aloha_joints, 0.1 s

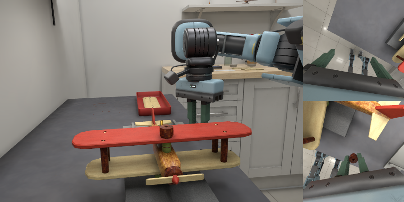R joints 139 61 -101 132 -82 87 46, 392 -252 84, 0 0 -100, 40 -92 0, 25. L joints 145 41 -90 113 -68 97 -107, 445 169 202, 0 0 -100, 0 -100 0, 110. Torso joints 324. Base. Camera 713 254 288, -35 -91 -22, -93 36 -3
[2.534, 0.724, -1.567, 1.964, -1.195, 1.698, -1.876, 1.00, 2.426, 1.070, -1.770, 2.300, -1.430, 1.518, 0.802, 0.22, 0.324, 0.000, 0.000, 0.000]

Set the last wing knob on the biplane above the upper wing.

[2.535, 0.724, -1.567, 1.963, -1.194, 1.699, -1.877, 1.00, 2.440, 0.985, -1.734, 2.207, -1.389, 1.548, 0.368, 0.18, 0.324, 0.000, 0.000, 0.000]
